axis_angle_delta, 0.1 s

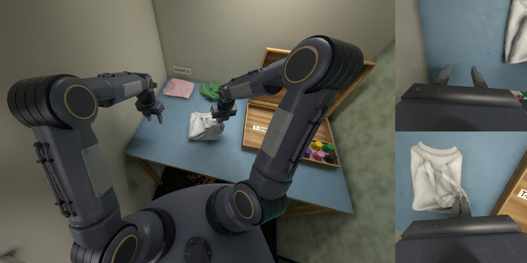R 455 -251 91, 12 -1 -99, -9 -100 0, 3. L 526 69 122, 0 0 -100, -50 -86 0, 49. Base. Head -15 57. Camera 41 -19 705, 52 -14 -84, -26 -97 0

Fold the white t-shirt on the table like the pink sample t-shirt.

right position: 0.1 -0.6 -0.4; rotation: -0.05 -0.20 -0.98 4.6; gripper: 0.1
left position: 0.0 0.0 0.0
base: 0.0 0.0 0.0
head: 0.2 0.0
